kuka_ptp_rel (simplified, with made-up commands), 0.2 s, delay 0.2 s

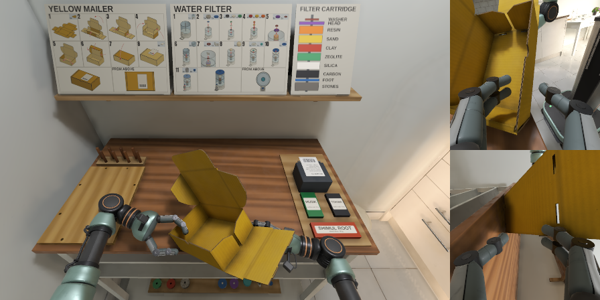R joints -5 11 85 103 -77 -100, 438 -83 942, 25 97 0, 0 0 100, 54, tips 0 -36 145, 12 35 147, -12 35 147. L joints 14 16 74 86 -111 -21, 417 144 941, -30 -91 -30, -91 37 -21, 45, tips 0 32 145, 12 -31 147, -12 -30 146. Torso joints 793. Base. Head 0 41. Camera 137 0 1563, 75 0 -66, 0 -100 0

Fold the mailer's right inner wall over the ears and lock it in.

R: GRIP(54.7)
L: GRIP(30.2)
L: SET_thumb({thumb_x 0.0, thumb_y -3.1, thumb_z 0.0})
L: SET_index({index_x 0.0, index_y 3.7, index_z 0.0})
L: SET_middle({middle_x 0.0, middle_y 3.8, middle_z 0.0})
